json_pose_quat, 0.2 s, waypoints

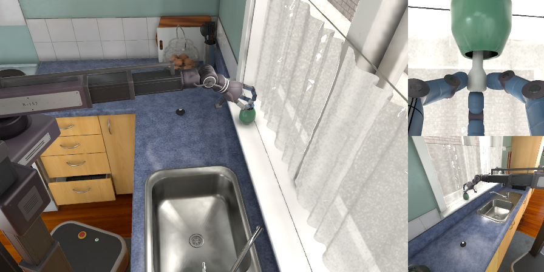R 533 -780 1241, 43 -68 -59, 89 21 41, 16, tips 0 -17 146, 15 11 146, -10 6 143. Camera -566 -874 2045, 71 19 -68, 29 -96 4
{"arm": {"position": [0.533, -0.780, 1.241], "rotation": [0.442, 0.619, 0.640, -0.107], "gripper": 0.016, "thumb": [0.000, -0.017, 0.146], "index": [0.015, 0.011, 0.146], "middle": [-0.010, 0.006, 0.143]}}

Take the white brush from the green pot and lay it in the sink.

{"arm": {"position": [0.533, -0.780, 1.242], "rotation": [0.441, 0.619, 0.641, -0.107], "gripper": 0.001, "thumb": [0.000, -0.009, 0.143], "index": [0.008, 0.002, 0.141], "middle": [-0.008, 0.004, 0.142]}}
